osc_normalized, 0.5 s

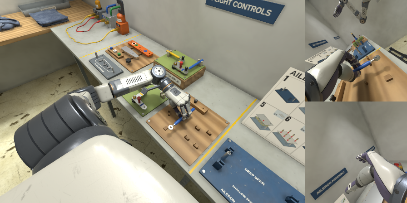R 478 -427 529, 94 20 -26, 29 -89 36, 96, tips 15 -12 123, 21 106 124, 4 106 125, -13 107 122, -28 104 102. L 439 243 66, 1 -50 -86, -1 86 -50, 9, tips 15 -35 124, 24 -58 125, 7 -59 125, -10 -42 56, -22 -41 51. Base. Head 49 50. Camera 100 58 606, 42 49 -77, 76 -65 0

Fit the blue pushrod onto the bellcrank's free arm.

[0.000, 0.000, 0.000, 0.000, 0.000, 0.000, -1.00, 0.000, 0.000, 0.000, 0.000, 0.000, 0.000, 0.000, 0.000, 0.000, 0.000, 0.000, 0.000, 0.000, 0.000, 0.000, 0.009, 0.731, 0.001, 0.000, 0.000, 0.000, 1.00, 0.000, 0.000, 0.000, 0.000, 0.000, 0.000, 0.000, 0.000, 0.000, -0.006, -0.007, -0.007, 0.000, 0.000, 0.000, 0.000, 0.000, 0.000, 0.000, 0.000]
